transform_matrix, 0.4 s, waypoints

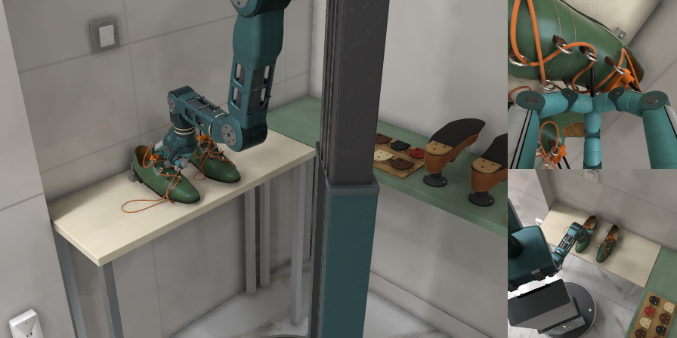R 333 -353 100, 41 -56 -72, 50 -53 69, 0, tips 0 -7 138, 7 4 138, -7 4 136. Base. Camera 148 1215 934, -4 -87 -49, -100 5 -1
matrix: 0.767 0.496 0.407 0.333 0.639 -0.532 -0.556 -0.353 -0.060 0.687 -0.725 0.100; gripper: 0.000; thumb: 0.000 -0.007 0.138; index: 0.007 0.004 0.138; middle: -0.007 0.004 0.136
base: 0.000 0.000 0.000

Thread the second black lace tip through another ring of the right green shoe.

matrix: 0.766 0.503 0.400 0.340 0.638 -0.522 -0.566 -0.341 -0.076 0.689 -0.721 0.091; thumb: 0.000 0.002 0.131; index: -0.004 -0.002 0.129; middle: 0.002 -0.001 0.129
